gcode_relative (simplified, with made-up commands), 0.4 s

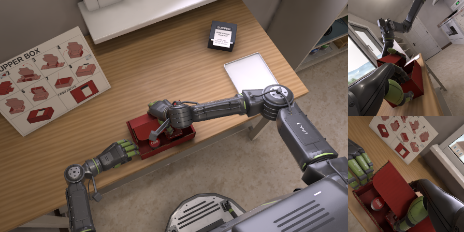R 508 47 908, -6 -3 -100, 95 30 -7, 96, tips 15 -9 122, 22 105 124, 4 106 125, -12 107 122, -28 105 102. L 448 192 851, 7 -60 -80, -10 79 -60, 31, tips 15 -24 124, 21 -69 125, 4 -70 125, -12 -71 121, -28 -72 109. Base. Camera 148 166 1885, 34 -17 -92, -42 -91 1

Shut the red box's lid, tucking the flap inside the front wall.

T1 G91 G1 X-19.4 Y-0.4 Z20.8 A0.2 B-1.5 C-10.8 S83.4
T1 M100 (index) -1.2 1.8 -0.2
T2 G91 G1 X0.0 Y0.0 Z0.0 A0.0 B0.0 C0.0 S15.2
T2 M100 (index) -0.9 -1.6 0.4
T2 M100 (middle) 0.1 -1.2 -0.7
